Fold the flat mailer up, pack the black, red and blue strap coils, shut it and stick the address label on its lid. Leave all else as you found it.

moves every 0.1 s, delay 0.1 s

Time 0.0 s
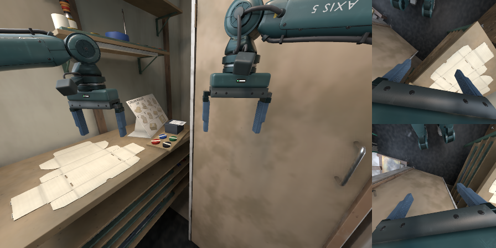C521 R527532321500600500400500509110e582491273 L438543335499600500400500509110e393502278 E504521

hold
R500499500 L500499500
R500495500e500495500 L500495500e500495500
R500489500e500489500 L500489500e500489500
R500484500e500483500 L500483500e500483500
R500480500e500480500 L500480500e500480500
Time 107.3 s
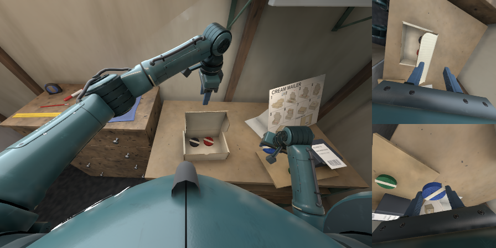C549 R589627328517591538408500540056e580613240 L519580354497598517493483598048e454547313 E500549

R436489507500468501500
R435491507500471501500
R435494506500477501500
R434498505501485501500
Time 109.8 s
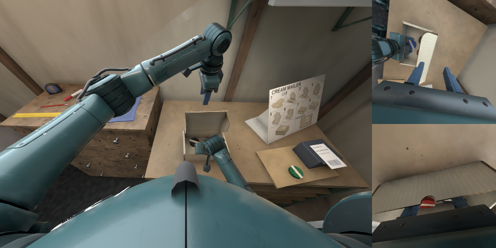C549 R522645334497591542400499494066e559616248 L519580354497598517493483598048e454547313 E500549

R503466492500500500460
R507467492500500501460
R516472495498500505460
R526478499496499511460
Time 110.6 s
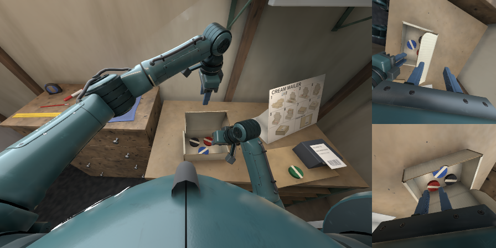C549 R537625332474590535404475493015e566615250 L519580354497598517493483598048e454547313 E500549

R533502511495500519500
R533502510495500519500
R522505510496499516500
R505512510498499511500
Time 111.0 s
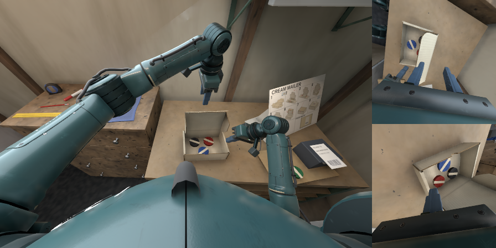C549 R552626337450581529414449495000e571614253 L519580354497598517493483598048e454547313 E500549

R492516508499500506500
R490518503
R494514501
R498510500
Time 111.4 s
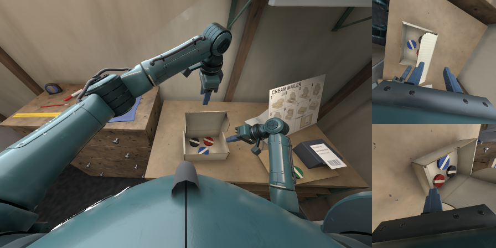C549 R550633340443577527419442495000e569614253 L519580354497598517493483598048e454547313 E500549

R500507500
hold
hold
hold
R499507500 L499508503495500500500
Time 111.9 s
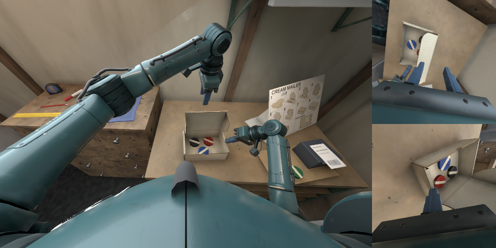C549 R550633340442577528419441495000e569614254 L519580354497598517493482598048e454547314 E500549

L497516505491500499500
L496521506488500499500
L496521505488501499500
L498519502493500499500
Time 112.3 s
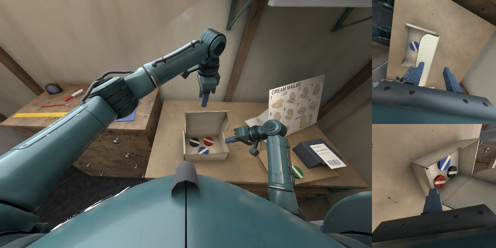C549 R550633340442577528419441495000e569614254 L518586356498600504493496600048e458549313 E500549

L500516498
L501513495500500500500
L501512493
L501514493
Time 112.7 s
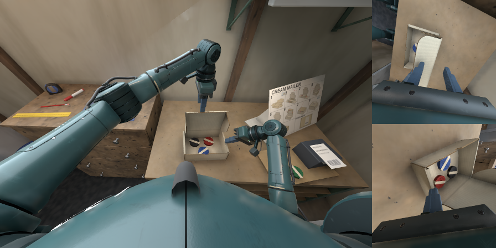C549 R550633340442577528419441495000e569614254 L517592355499600500494500600048e457553312 E500549

L500516494
L500517496
L500517499
L500517500
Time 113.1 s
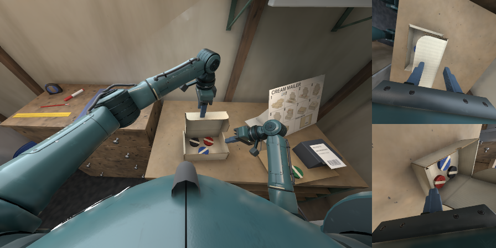C548 R550633340442577528419441495000e569614254 L517598352499600500494500600048e455557312 E500549

L500517499
L500515492502500501500
L501514484504500501500
L501514479508500501500
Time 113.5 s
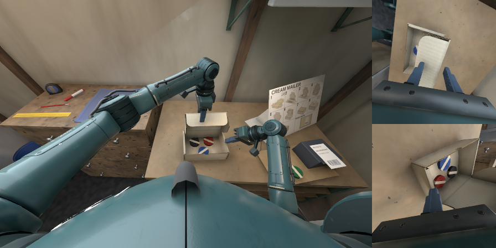C548 R550633340442577528419441495000e569614254 L518604349499600502494498600048e453562311 E500549

L502517478510500501500
L502520477513500502500
L501524477514500502500e487515495
L501526479515500502500
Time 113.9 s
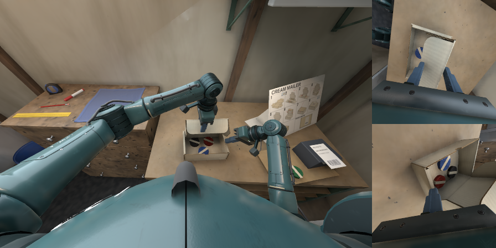C548 R550633340442577528419441495000e569614254 L518610340498598518494482598049e446568309 E500549

L501529481515500502497
L500531484516501502500
L500531487515501502500
L499526492514500501500
